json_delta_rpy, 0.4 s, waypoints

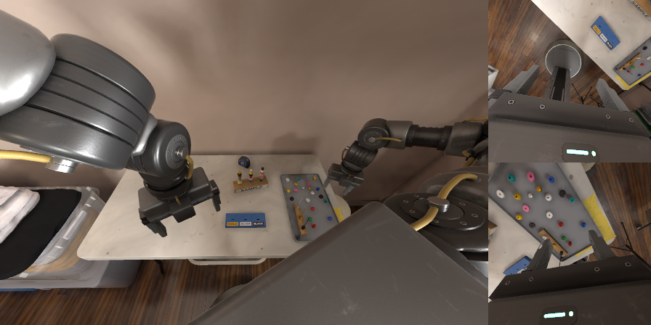R 287 -567 187, 0 0 -100, -77 -63 -1, 70. L 316 -10 430, 0 0 -100, 0 -100 0, 110. Base. Camera 120 -38 779, 60 -32 -73, -47 -88 0

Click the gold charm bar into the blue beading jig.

{"right": {"position": {"x": 10.7, "y": 130.7, "z": -46.7}, "rotation": {"roll": -0.3, "pitch": 0.1, "yaw": 23.7}, "grip": 0.21}, "left": {"position": {"x": 0.7, "y": 0.3, "z": -0.1}}}
